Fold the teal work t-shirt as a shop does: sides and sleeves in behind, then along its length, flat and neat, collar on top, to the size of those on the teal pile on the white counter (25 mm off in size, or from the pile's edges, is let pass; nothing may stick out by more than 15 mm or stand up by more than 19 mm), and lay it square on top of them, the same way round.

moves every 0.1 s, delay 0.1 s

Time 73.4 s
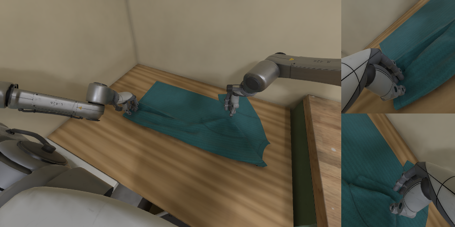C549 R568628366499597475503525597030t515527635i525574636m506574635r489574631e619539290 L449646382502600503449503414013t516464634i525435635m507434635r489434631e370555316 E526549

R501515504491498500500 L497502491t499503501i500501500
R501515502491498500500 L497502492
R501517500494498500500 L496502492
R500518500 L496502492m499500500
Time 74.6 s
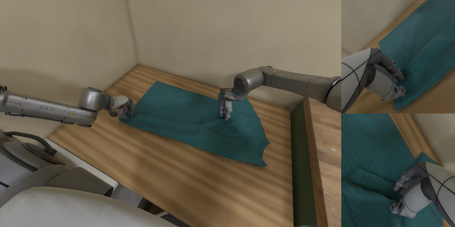C549 R569644371501592461499539592030t515528634i525573636m506574635r489574631e609555297 L446646375502600503449504414014t516465634i525435636m506435635r489434631e367551312 E526549

R499499507 L497502494
R500499507 L497502494
R500499507 Li500501499m500499500
R499500507
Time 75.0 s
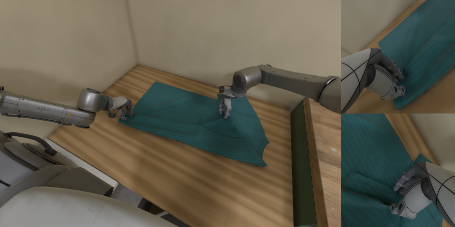C549 R568644376500592461499539592030t515527634i525573636m506574635r489574631e606557299 L445646373502600503449504414013t516464635i525435636m507435635r489434631e367550311 E526549

R499500507 Lt500502500
R500499506
R499499506
R499499507
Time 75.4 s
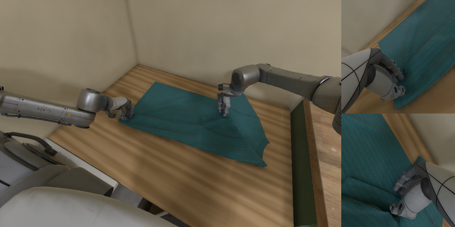C549 R568644379500592461499539592030t515527634i525573636m506574635r489574631e603558301 L445647373502600503449503414013t516464634i525435635m507435635r489434631e367550311 E526549

R500499504
hold
Lm499500500
R500499499
Rt500499500i500502500m500501500r500502500
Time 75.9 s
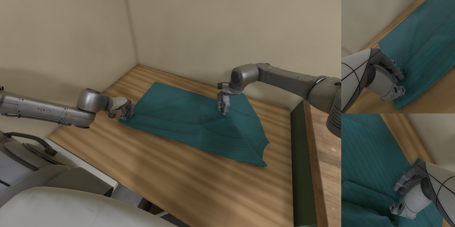C549 R568644380501592461499539592030t515527634i525573636m506574635r489574631e601559302 L445647373502600503449503414013t516464634i525435635m506435635r489434631e367550311 E526549

R499498496502500500500 Lt500502501
R497498492504499500500t500499500
R496497490507498500500
R496497489508498501500e514487493
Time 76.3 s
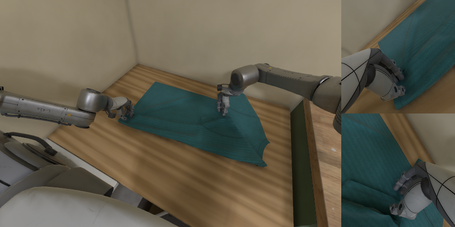C549 R567644378501594467498533594032t515527634i525575636m506575635r489576631e605556300 L445647373502600503449503414013t516464634i525435635m506435635r489434631e367550311 E526549

R495498488508498501500e512487494 Lm501500501
R495498488509498501500e512491494
R497500489509498500500e512493492
R499502490509499500500
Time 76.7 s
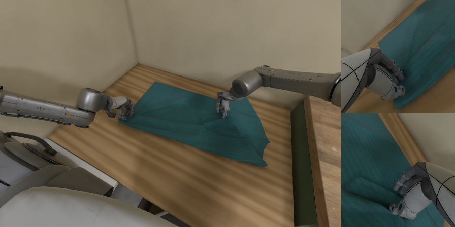C549 R565643374501598479495521598033t515526634i525575636m506575635r489576631e611550296 L445646373502600503449503414013t516464634i525435635m507435636r489434631e367550311 E526549

R499505492507500501500
R501507493506500501500 Li501500500
R501505495
Lm500499499
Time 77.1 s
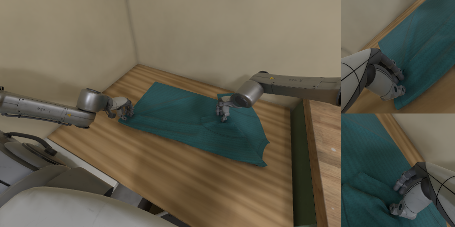C549 R565646372500599488494512599033t515526634i525575636m506575635r489576631e614549295 L445647373502600503449503414013t516464635i525435635m507435636r489434631e367550311 E526549

R500500499500500500500
Li500500501
hold
Rm501501501 Li499500500
Rt500501501i500498500m501499501r500498500 Lm500500501
R500499497t500506499i500496499m500499500r500495500
R500499496499500500500t502520495i499488497m500494498r500494500
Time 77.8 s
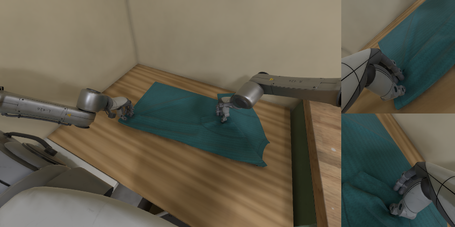C549 R565646372500599488494512599030t515528634i525574635m507574635r489574631e614549295 L445647373502600503449503414013t516464634i525435635m507435635r489434631e367550311 E526549

R501500496t504535487i498480494m499489496r500494500
R501500497498500500500t504537483i498478492m499488496
R500499497t502526486i498483493m500490496r500496500
R500499497499500500500t502523488i498482493m500493498r500496500 Lm499500500
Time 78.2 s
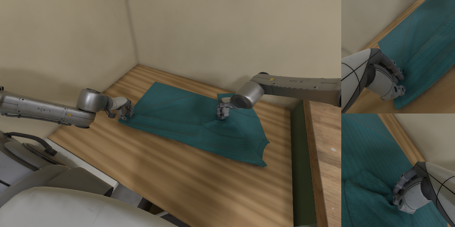C549 R565646371501599486494514599000t519552627i525564633m506562631r489568631e614549294 L445647373502600503449503414013t516464634i525435635m507435635r489434631e367550311 E526549

R500499496498500500500t501521488i497480492m500494499r500496500
R501499496t501520489i497478491m500494499r500496500
R501499496498500500500t501519489i496477490m500493498r500496500
R500499496t501520489i496476490m500493498r500496500 Li500499500
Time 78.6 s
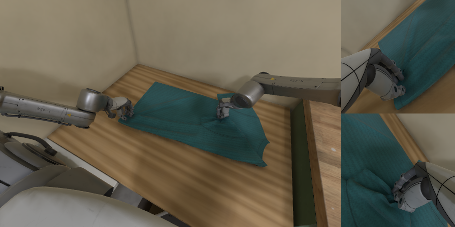C549 R565646370501599484494516598000t520555626i526563634m506560632r489563631e614549294 L445647373502600503448503414013t516464634i525435635m506435635r489434631e367550311 E526549

R500499497499500500500t501519489m500492497r500496500 Lt500503500m501500500
R500499497498500500500t501519489i497478490
R501499496t501520488
R501499496499500500500t501520488i501474488m500495498r500499500
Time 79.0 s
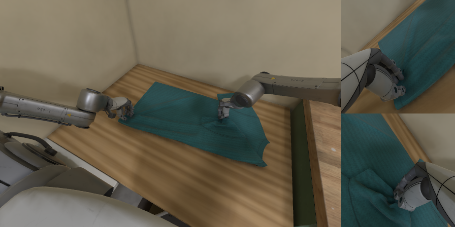C549 R565646369501598481494519598000t520558626i525562635m506557631r489559632e615549294 L445647373502600503448503414013t516464634i525435635m507435635r489434631e367550311 E526549

Rt501520488m500494498r500498500 Li500500501
Rt502521488 Lt500497500i500501500m500501500r500503500
Rt502521487i497474488m500493497 Lt501491498i499504499m500503499r500506500
Rt502521487 Lt501488497i499506498m500504499
